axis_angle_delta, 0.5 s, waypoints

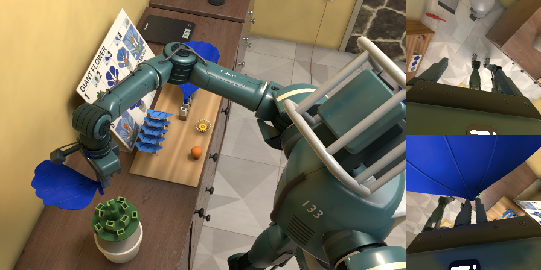R 528 -175 328, 1 2 -100, 44 -90 -1, 11. L 407 235 298, 0 0 -100, 0 -100 0, 110. Base. Camera 467 447 1242, -17 -61 -78, -98 21 5

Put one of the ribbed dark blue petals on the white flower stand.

right position: 2.9 4.1 -5.8; rotation: 0.05 -0.16 0.99 3.2; gripper: 0.9
left position: 0.0 0.0 0.0; rotation: -0.91 0.39 0.16 0.1
base: 0.0 0.0 0.0
